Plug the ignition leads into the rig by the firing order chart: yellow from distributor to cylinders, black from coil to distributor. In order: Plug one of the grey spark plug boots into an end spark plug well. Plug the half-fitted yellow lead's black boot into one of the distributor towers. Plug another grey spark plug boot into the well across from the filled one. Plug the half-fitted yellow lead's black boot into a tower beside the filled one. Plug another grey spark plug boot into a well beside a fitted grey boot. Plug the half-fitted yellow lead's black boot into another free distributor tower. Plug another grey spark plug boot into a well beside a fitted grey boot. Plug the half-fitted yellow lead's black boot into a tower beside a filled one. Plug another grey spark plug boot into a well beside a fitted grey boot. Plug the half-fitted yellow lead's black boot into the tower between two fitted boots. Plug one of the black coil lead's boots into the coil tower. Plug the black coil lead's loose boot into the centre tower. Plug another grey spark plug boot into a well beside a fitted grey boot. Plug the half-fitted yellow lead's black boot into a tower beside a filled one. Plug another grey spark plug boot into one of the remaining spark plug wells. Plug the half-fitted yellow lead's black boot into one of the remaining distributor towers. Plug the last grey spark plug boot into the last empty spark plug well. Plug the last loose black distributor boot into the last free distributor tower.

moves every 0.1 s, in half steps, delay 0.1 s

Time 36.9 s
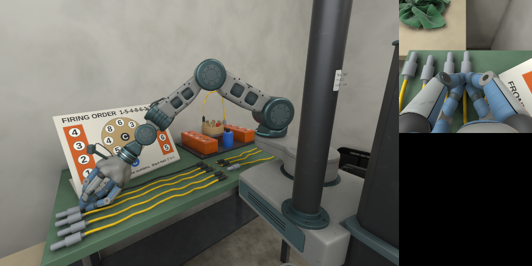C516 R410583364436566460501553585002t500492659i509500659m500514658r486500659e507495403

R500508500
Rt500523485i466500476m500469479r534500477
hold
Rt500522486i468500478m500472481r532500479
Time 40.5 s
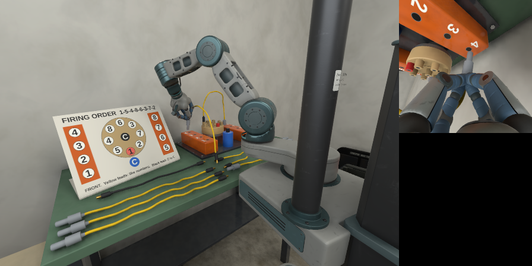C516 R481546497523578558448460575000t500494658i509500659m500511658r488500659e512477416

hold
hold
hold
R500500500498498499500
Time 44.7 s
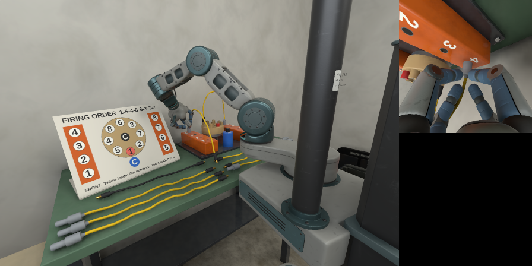C516 R478555494531573560443463574023t500479658i520500657m500522658r478500657e503483416

R503450440490494498500r500500501
R530454421474484495500r502500501
R555460409460472495500r503500501
R570470405452464495500
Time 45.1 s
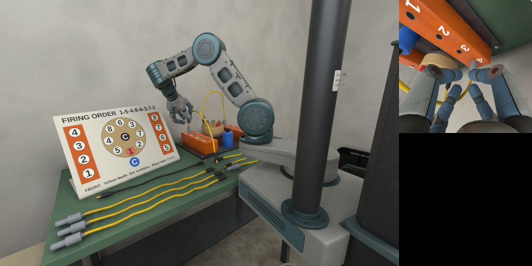C516 R481545480528579554436473572022t500479658i521500657m500521658r477500658e509476409

R579482404446458497500
R585490405445456499500
R591496407448454503500
R594500411448454507500
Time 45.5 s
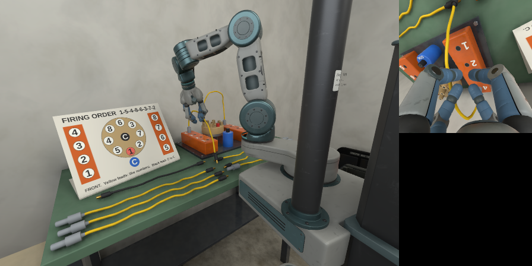C516 R497542459516594529416497554022t500479658i521500657m500521658r479500658e536464403

R593504422452454509500
R590508433457458511500
R579508448469470510500
R562508465481482507500
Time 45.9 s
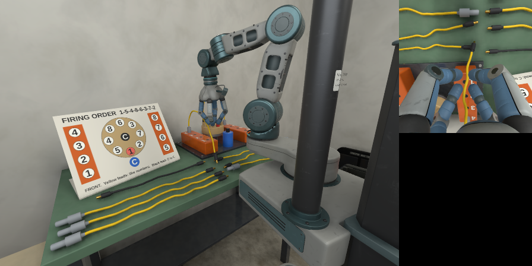C516 R515543443504600503403503526022t500479658i521500657m500521658r479500658e564465396

R540506481490492502500
R519504493
hold
hold
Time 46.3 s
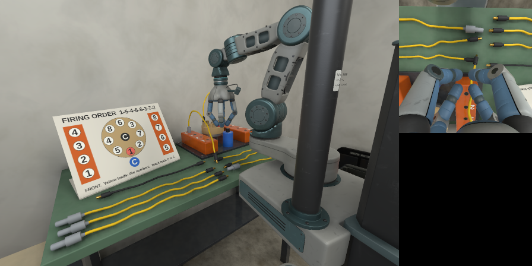C516 R522544439502600498402502520022t500479658i521500657m500521658r479500658e572467391

hold
R493518497500510500500t500498500i502500500m500502500r498500500
R484540492500520500500
R472560489502530501500
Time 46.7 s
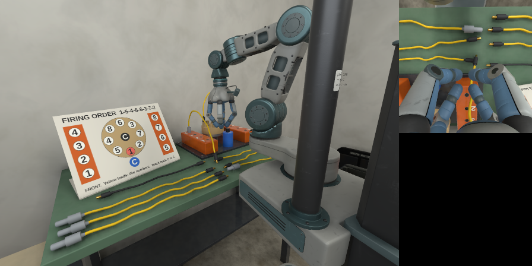C516 R521546439502600497403503525024t500479658i521500657m500521658r479500658e571466392

R467570489502538501500
R469572490502536501500
R476572491501528503500
R486564496501516503500
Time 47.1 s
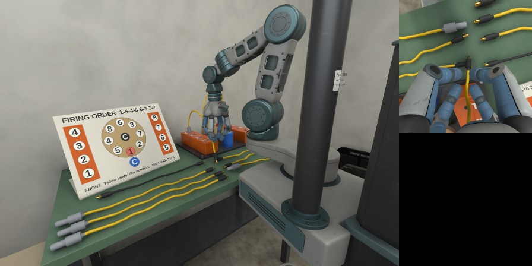C516 R514561437501600498412502548026t500477658i522500657m500523658r477500658e563465394

R495556502
R498548504
R500542504502500501500t500505500i495500500m500495500r506500500e486498531
R501524503e496498522
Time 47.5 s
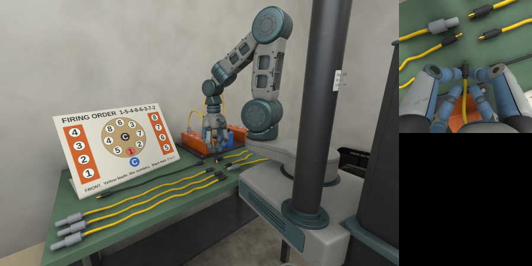C516 R513573437501600498414502552026t500477658i522500657m500523658r478500658e556463399

R502508501t500505500i495500500m500495500r506500500e502500510
Rt500505500i495500500m500494500r506500499
Rt500505500i495500500m500494500r506500499
Rt500505500i495500500m500494500r506500500
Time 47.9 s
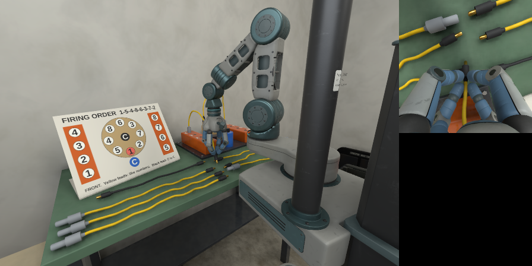C516 R513575437500600499414501552014t500484658i516500658m500517658r484500658e555463403

Rt500506500i495500500m500498499r507500499
Rt500506500i495500500r508500499
Rt500506500i495500500r504500498
Rt500507500i494500500
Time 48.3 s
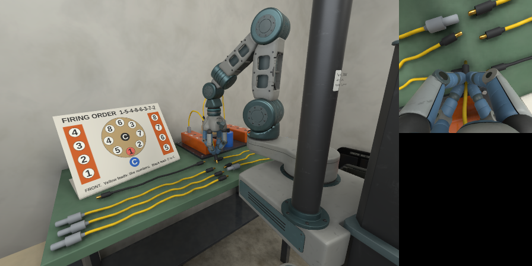C516 R513575437500600499414501552009t500490658i512500658m500517659r485500660e556463402

Rt500508499i493500499
Rt500508498i491500498
Ri490500497
Rt500515492i481500490m500484493r518500491
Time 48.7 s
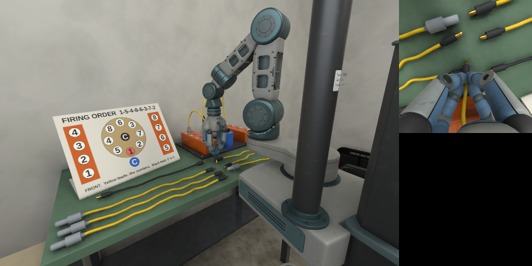C516 R513575437500600498414501552007t500492661i511500660m500518658r485500659e555463402

Rt500527482i464500474m500467479r535500477
Rt500537470i451500453m500453461r549500458
Rt500535474i454500459m500458466r544500463
Rt500531478i459500466m500464473r539500470
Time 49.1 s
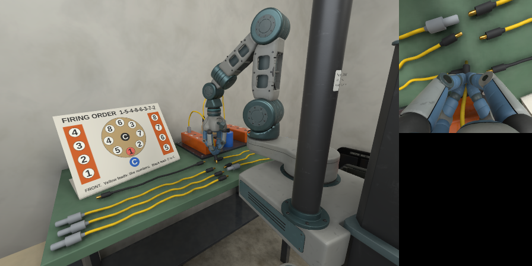C516 R513575437500600498414501552001t500493659i509500660m500513657r488500658e555463402

R500498500t500527482i463500472m500469478r534500475
Rt500523486i470500479m500476485r528500482
R499498502t500519489i475500484m500481489r522500487
R497486512t500515492i481500489m500487493r517500491
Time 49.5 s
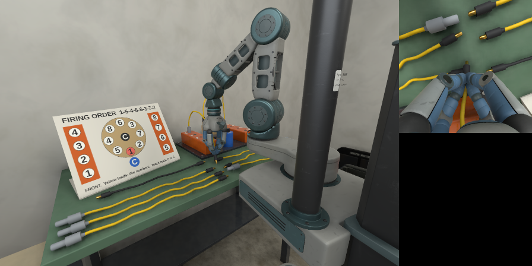C516 R513575437500600498414501552001t500493660i510500660m500513657r488500658e555463402

R494468522t500511495i487500493m500493497r511500495
R493444530506502501500r510500495
R492426536513504500500
R488412545522508499500m500492496r512500494
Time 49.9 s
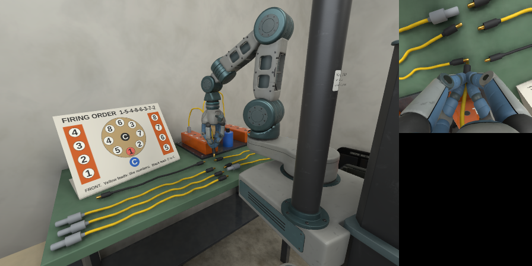C516 R512566442500600502415499552002t500492660i511500660m500514658r487500659e558463401

R488406556531510499500
R485408570536510499500
R483418585538510500500
R481436599537510501500
